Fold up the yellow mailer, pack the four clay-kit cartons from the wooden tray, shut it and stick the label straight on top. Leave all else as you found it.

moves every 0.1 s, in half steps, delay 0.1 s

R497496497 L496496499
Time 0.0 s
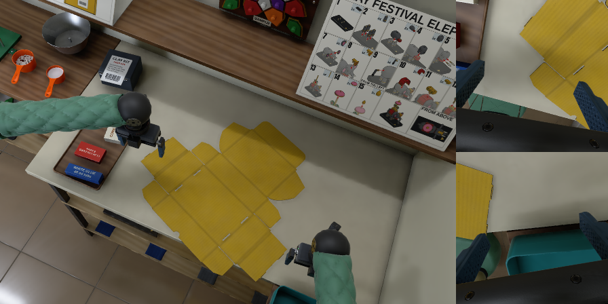C562 R581795315500600500596500472110e561706194 L459785398500600500596500472110e334741381

R496496499
R495496505 L491496502 B500500498
R493494511500498500500 L487498503500498500500 B500501495
R492496517500496500500 L482498506500496500500 B501501492
R489494522500496498500 L478496507500496500500 B501501490
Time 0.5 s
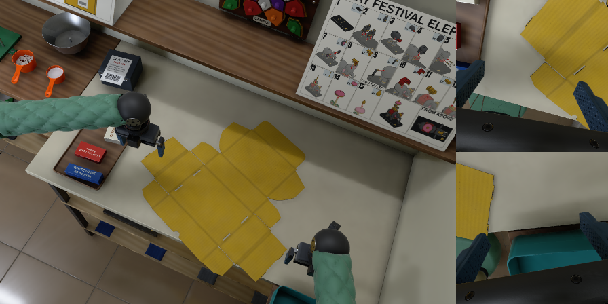C562 R581795315500600500596500472110e560708194 L459785398500600500596500472110e333741381

R487496530500496498500 L473496510500496500500 B501502488
R485496536500494500500 L466498513500494500500 B501502486
R482496541500492500500 L461498516500492500500 B501502484
R481496547500492500500 L459498515500492500500 B501503481
R480496549502492500500 L458496515500492498500 B501503480
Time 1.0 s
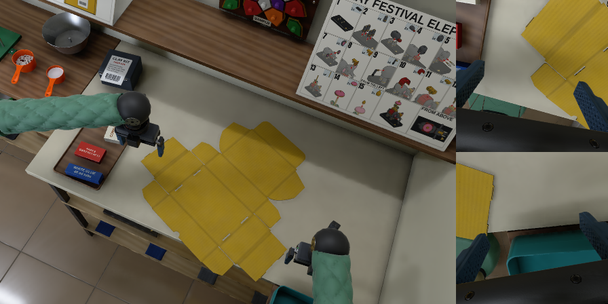C562 R581795315500600499596500472110e556717193 L459785398500600500596500472110e333742385

R477496554502492500500 L453496518500492498500 B502503479
R477496556500492500500 L452496520500492500500 B502503478
R475496562500492500500 L449498523500490500500e468494507 B502504476
R477496562500490498500 L447498523500490500500 B502503475
R475496564500490498500 L445496522500490500500 B502503475
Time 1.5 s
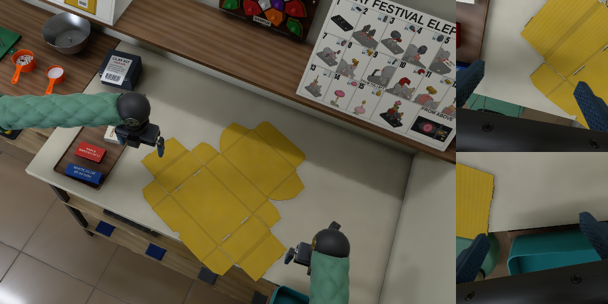C562 R581795315499600500596501472110e551726192 L458785398500600500596500472110e332742389

R475496562500490500500 L448496519500490500500 B502504475
R475498562500490500500 L448498521500490500500 B502504475
R475496562500490500500 L448498521500490500500 B502503476
R475496562500490498500 L448498521500490500500 B501503476
R476496560500490500500 L450498521500492500500 B501503477
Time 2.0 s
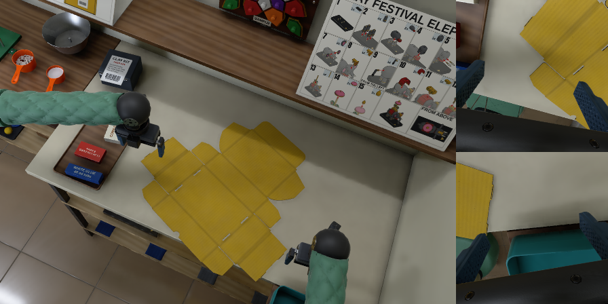C562 R581795315500600500596500473110e544737193 L459785398500600500596500472110e332742396

R479496555500492500500 L453496518500492500500 B502503478
R479496553502494500500 L455496518500492500500 B502503479
R480498549500494498500 L459498517500492500500 B501503481
R482496543500492498500 L463498516500494500500e478494505 B501503483
R483494539 L466496513500494500500 B501502484
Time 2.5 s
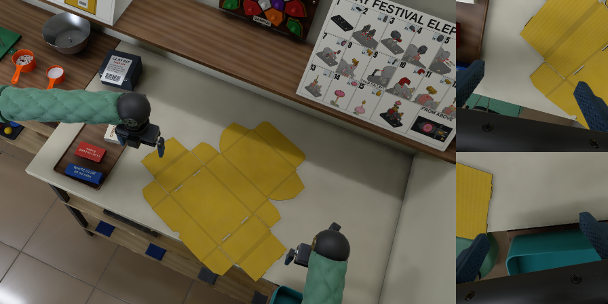C562 R581795315500600500596500472110e540741194 L459785398500600500596500472110e332742400

R486496532500496500500 L471496512500494500500 B501502487
R490498526500496500500 L478498507 B501502490
R491496520500496500500 L482498508500498500500 B501501491
R492496515 L484498507500498500500 B501501493
R494496509
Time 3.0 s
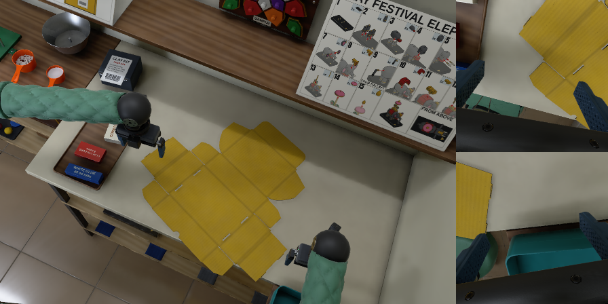C562 R581795314500600500596500472110e538744195 L459785398500600500596500471110e333741403

R495496503 L494496499500498500500
L496496499
hold
L498498500
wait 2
R460498519512518495488 L514512518510518492488
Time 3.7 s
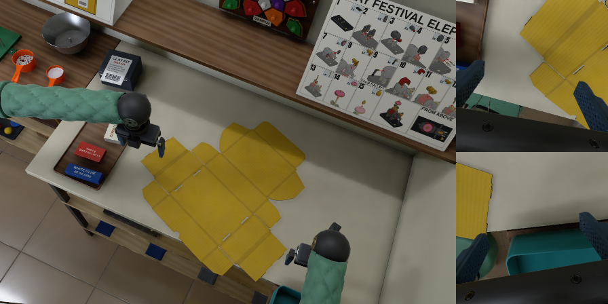C562 R581795314500600500596500472110e537744195 L459785398500600500596500472110e333741404

R423500539524538487500 L531526534522536485500
R400502548528546484500 L537534542527546482500
R404498549530546485500 L537534542527548480500
R404500551530548485500 L541534545527548480500
R413502545528544486500 L537530542527544482500
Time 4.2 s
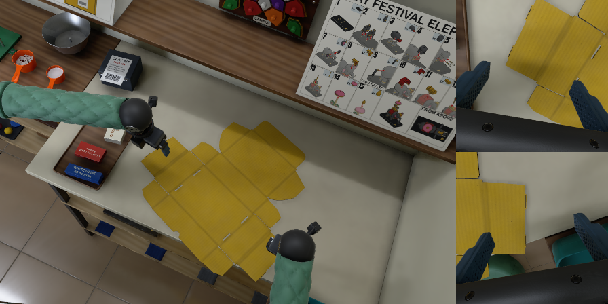C562 R564795323512598516584499445098e529754192 L466791405513598514584497445098e332740405

R442502529519528490500 L525520526519530488500
R479498511 L508506510
hold
hold
hold
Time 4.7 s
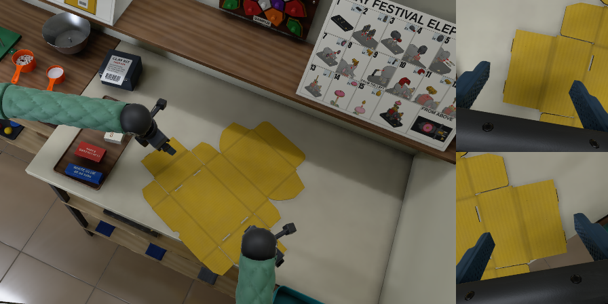C562 R552796330523594526570502429098e520763192 L472796411525594523570499429098e332739405

hold
R494494499 L494496501
R494492499 L494494501e503494503
R494494499
L496496499
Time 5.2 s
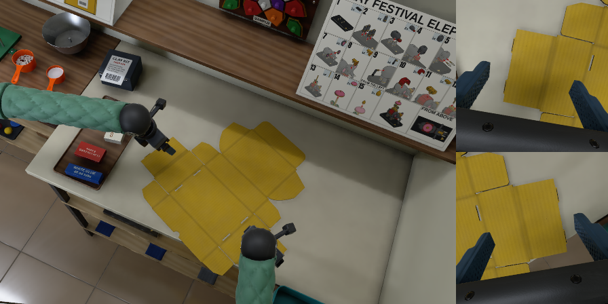C562 R552795330523594526570502429098e520762192 L471796411525594523570498429098e331738405

hold
hold
R498496500 Le509496504
Le510474517
L498496500e514452528
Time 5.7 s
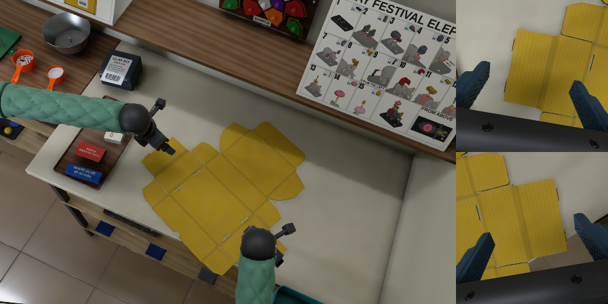C562 R552796330523594526570502429098e520763192 L471796411525594523570498429098e331738406

Le517442531
Le519440531
Le520442529
Le520440527
Le523440524
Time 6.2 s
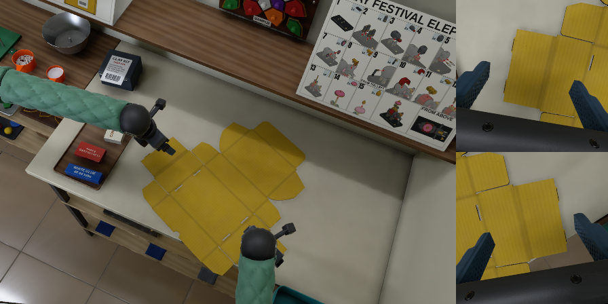C562 R552796330523594526570502429098e520763192 L471796411525594523570499429098e334721415

Le526440522
Le528440521
Le528442519
Le531438518
L496498499498500500500e531440516
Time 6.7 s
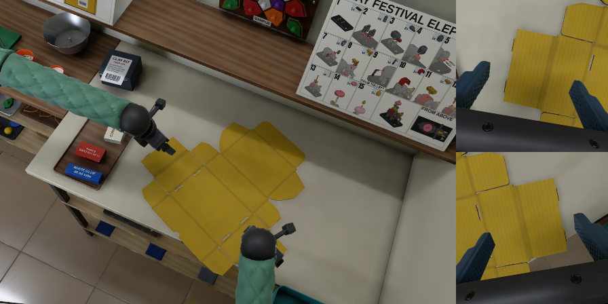C562 R552796330523594526570502429098e520763192 L471796411525594523570499429098e339705420

L498496500e536440513
Le537440511
Le541442508
Le540448505
hold
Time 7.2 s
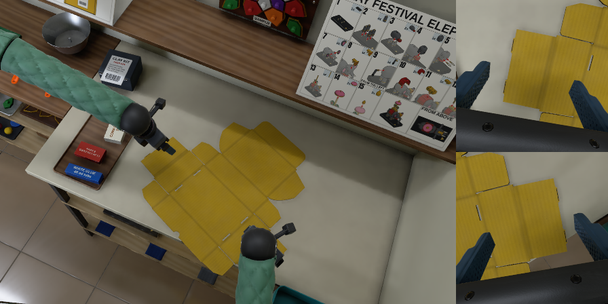C562 R552796330523594526570502429098e520763192 L471796411526594523570498429098e346689424

hold
hold
hold
R500542500495504495500 L512542511505504503500e544524490
R502588500492510492500 L526586520509508506500e568546481
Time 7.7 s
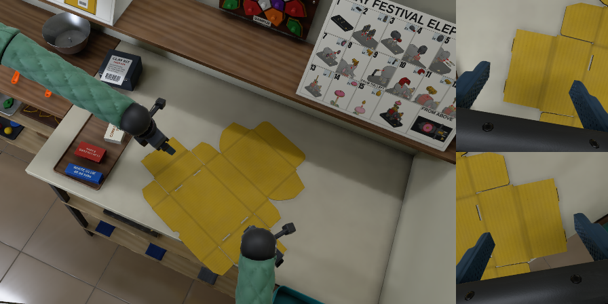C562 R552796330523594525570502429098e520763192 L472796412526594523570498429098e349688423

R502606500492508492500 L526606519508508508500e571558476
R502590500495506495500 L517592514507506506500e553554477
R499564498 L505566505e537544482
R497540497 L496542499
R500514498500496498500 L490516491500496498500
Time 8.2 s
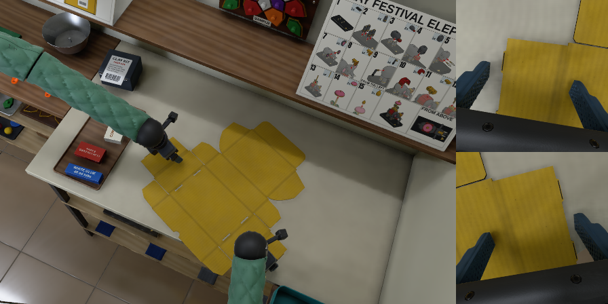C562 R553818330528594519566495425098e515769194 L477818415522594526566506425098e359698420

R504510501499492498500 L482512481500492500500
R513510505496486499500 L471512465500486502500
R523510507496480499500 L461512446501482504500e501522494
R530508511497474497500 L451510429501476504500e495524495
R532508514497470497500 L445512417501472504500e496528493
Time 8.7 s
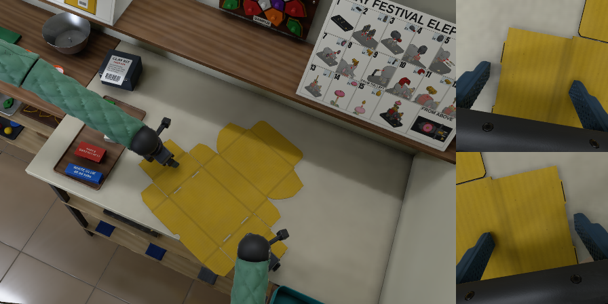C562 R555819331525594523575496433098e518766194 L471819408521593529575504434097e355702419

R531508518497470497500 L446512413501470504500e498532491
R529508517497470495500 L449512412501472506500e507532489
R523508518497474495500 L456510418501474506500e511534488
R519508517497478495500 L460510425501478506500e513532487
R513508513499484496500 L470510444501486506500e515524489
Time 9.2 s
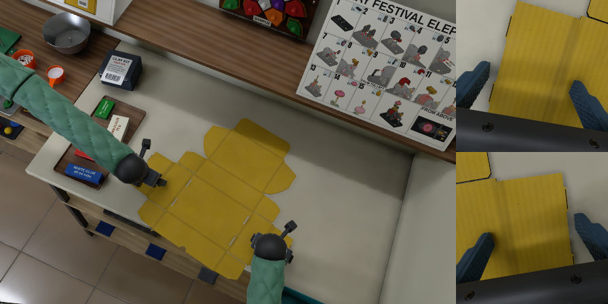C562 R561819335519594529589497454098e523761197 L462819390514593533589503454098e353708418

R508508508499490496500 L478510462500492508500
L485510478
R502508500497500493500
hold
L491510494
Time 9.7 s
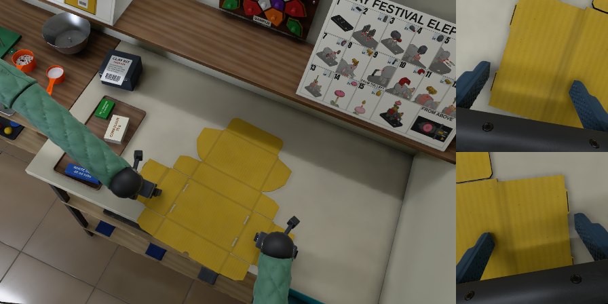C562 R563819338515594530592497462098e525760198 L458819382511593534593503463098e354711417

R500506500 L491508494
R500496498 L492498498
R500488498499502496500 L497490505499504504500
R499490494501510502500 L511492531497512497500
R496496491506518510500 L523498553494520490500e484482508
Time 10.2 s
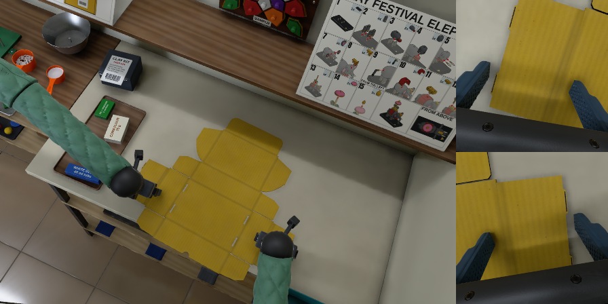C562 R564818337516594530591498459098e525760197 L459818384512594533591502460098e352710417

R494506490504516509500 L517506541496516491500
R497510495501508502493 L507510516497506495493
R496508501 L500510498
R493506503500500500486 L502506499500500500487
R493506503 L505508497
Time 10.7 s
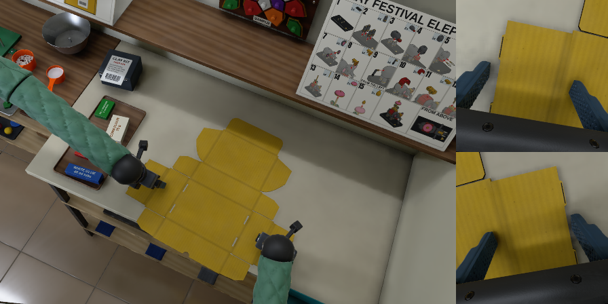C562 R563819336514594531588503453086e523762197 L463820389519594529588497453085e350709418

R493508503 L502510499
hold
R493508504499500498500
R493508504497500495500 L502510499503500505500
R493508504496500491497 L502510499504500509497
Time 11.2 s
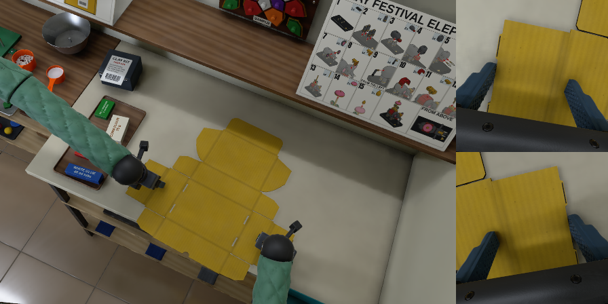C562 R563820336514594531588502453086e523762197 L463820389518594529588497453085e351709418

R493508504493500488500 L505508497505500512500
R491506504491500486495 L505508497509500514496
R491504504490500483500 L505506497510500519500
R488504505489500479500 L507504496513500522500
R488502505486500474500 L507502496514500526500e578494481
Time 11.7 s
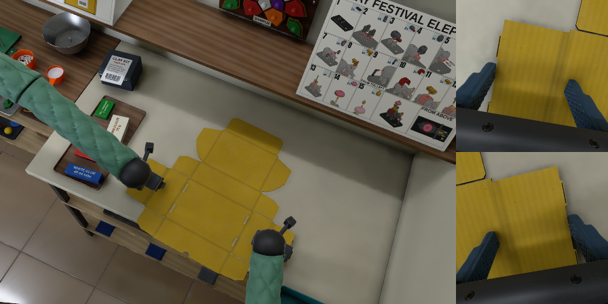C562 R562818336525593525588489453086e523762199 L463818389507594535588510454085e357707417

R486500507484500472490 L510502494516500528490
R484502508484498472500 L512502495517500531500
R482502508484498472500 L512502493517500531500
R481504510484498472500 L514504493516500528500
R479504510484498472491 L514506491516500526500e580504465
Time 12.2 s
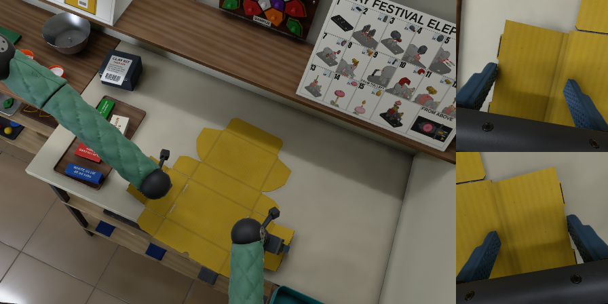C562 R561815337549586513581460456081e523762204 L464815388482586548581540457082e375704413

R479506511484498474500 L514506491515500524500
R479510510486498480500 L514510491511500521500
R481512510492498490500 L510512492507500512493
L507516496
hold
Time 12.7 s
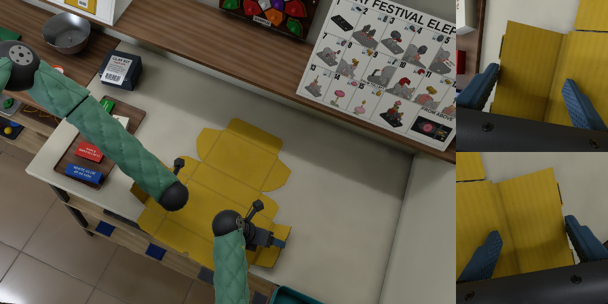C562 R560813338567574503569439461077e523764211 L466813388465574557570561463078e391703406

hold
hold
hold
R493504503501496506517 L498506500497500493516
R496490501504498507513 L494488501496500491500
R485472501519504515500 L493458503490500479500e456470531
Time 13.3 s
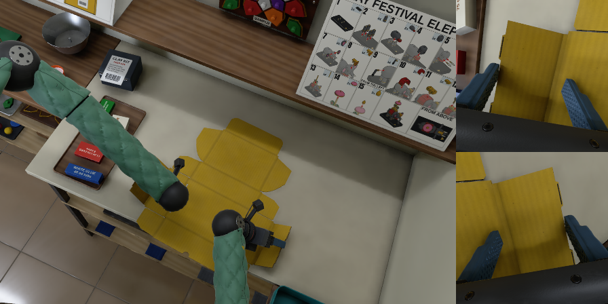C562 R560812338566575503570440462076e523763210 L466812388466575556571560463079e389703408

R467460502534508522500 L503434503484500465500
R448460504539508526500 L528440529481498460500
R437470506538502521500 L557466555482498463500e454492520
R430486510537496517500 L579484574484500465500e475502509
R427498514534492514500e473516467 L586492580483500467500e485510503
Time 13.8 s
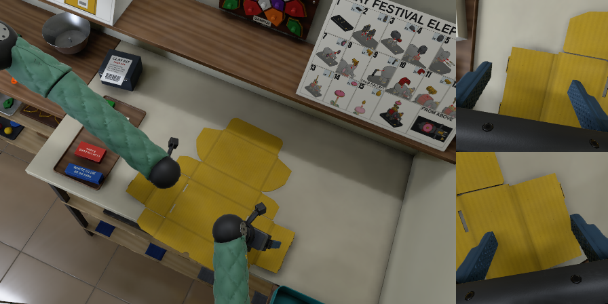C562 R550805339552582523577467445090e519766199 L474802396488589545584533457094e375696415

R417508520532490512500e470520470 L588502582485500470500e495520497
R413512523533486510500 L586508580486500472500e511526490
R409518522531484507500 L584516579489500477500e523534483
R413518521530486505500 L581522575492500480500e537538476
R417522522528488504500 L573532566493500484500e546542470
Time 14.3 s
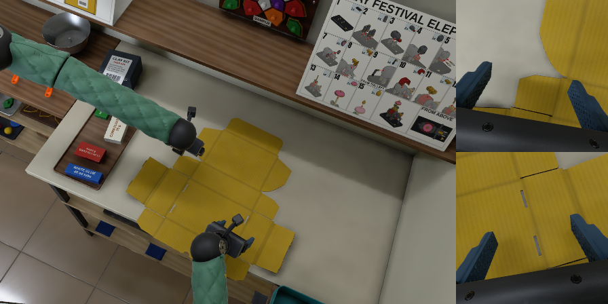C562 R529808344540576551585490448090e509771189 L496804417509594533589508455094e377701413

R425524523526488502500 L564540560495500486500e549546464
R438530529523490499500 L549552546496500491500e550552460
R450538529517494498500 L531560532497500493500e544552461
R470538522511498498500 L515552514
R489526512 L505534505501500496493
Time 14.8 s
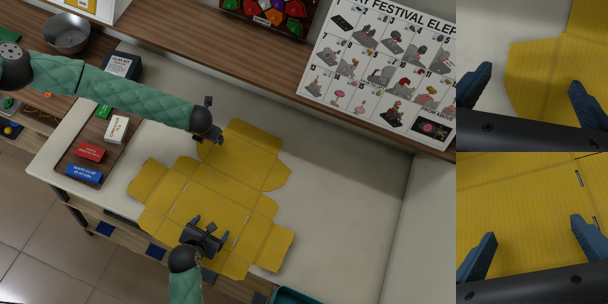C562 R513815350535566566589500454090e499778187 L509815428516594529589499455094e385709408

R498514501 L503518497
L501510494500500498486
L501510496
L503512497
L503512497
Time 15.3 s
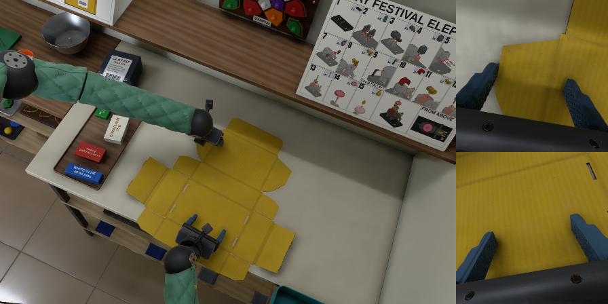C562 R512818352536564569589500454090e496780188 L510820429518594530589497455081e386712405

L503512497501502502500
L503514497503500505500
L501514496504500509497
L501514496505500514500
L501512496508500516496
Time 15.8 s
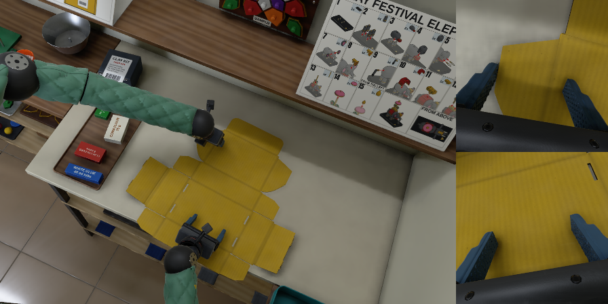C562 R512818352536564569589500454090e496780188 L510819429517594531589499454081e388712405

L503510495510500519500
L503508495512500526500
L505508495515500530500
L506506493517498533490e585502444
L506506493520498538500e594506432
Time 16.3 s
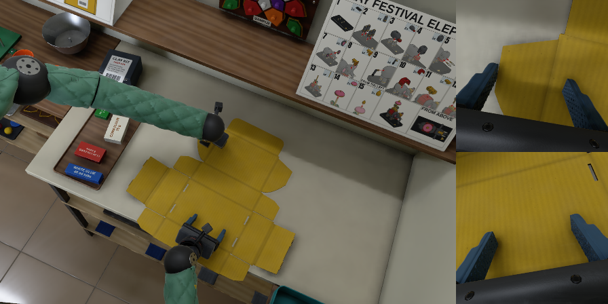C562 R512818352536563569589500454090e496780188 L511818429502593538587516454080e397710401

L508506492520498538500e596514422
L508508492520498538491e594524413
L509510490520498538488
L511512490520498538500
L511514490517498533500
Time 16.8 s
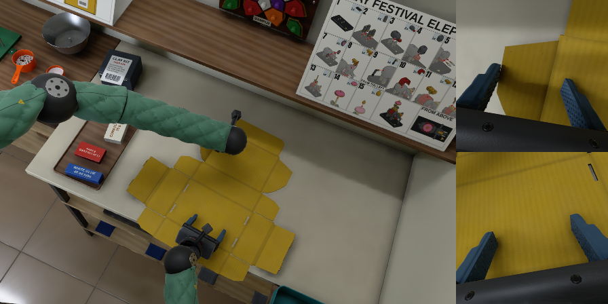C562 R512818352536563569589500454090e496780188 L513814428472580554575553460073e421710382

L506518491512498519500
hold
hold
hold
L499512498488482473510
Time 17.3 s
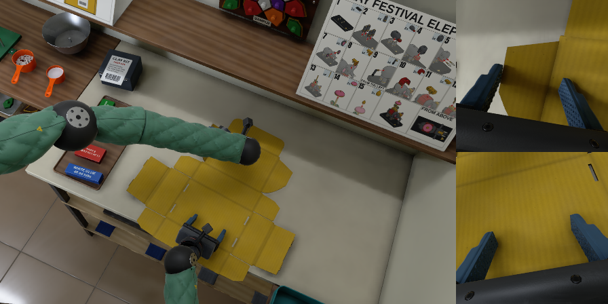C562 R512818352536563569589500454090e496780189 L515813427461571559567566465070e427713374

L500502502475470451500e445480567
L492498508462480444500e410468602
R497508497 L476488513457500447500e385472615
L466486515451512445490e363482612
L464484512448514443500e358506590
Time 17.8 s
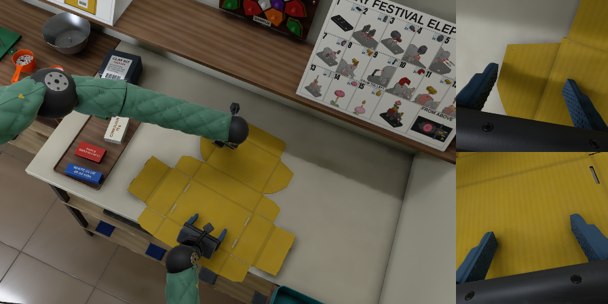C562 R513818352536563569589500454090e496780188 L513813429488594533588526459080e401705400

L464488512445514438480e350536570
L468494513442512433500
L472498514442510433490
L479500511446508434500
L486500507449504437490
